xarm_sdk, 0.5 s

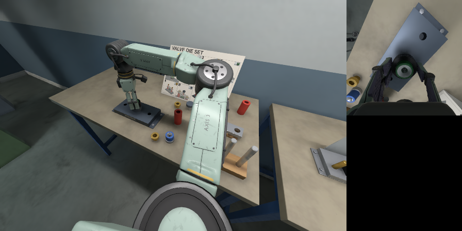R 672 296 80, 0 0 -100, 95 32 0, 58. Base. Head 10 46. Camera 235 14 470, 69 12 -72, 17 -99 0
arm.set_servo_cartesian([672.0, 295.9, 80.1, 179.9, 0.1, 108.7])
arm.set_gripper_position(413)
base.move(0.0, 0.0, 0.0)
head.move(9.8, 45.8)

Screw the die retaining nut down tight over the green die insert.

arm.set_servo_cartesian([671.9, 295.7, 79.3, 179.9, 0.1, 108.1])
arm.set_gripper_position(492)
base.move(0.0, -0.1, 0.0)
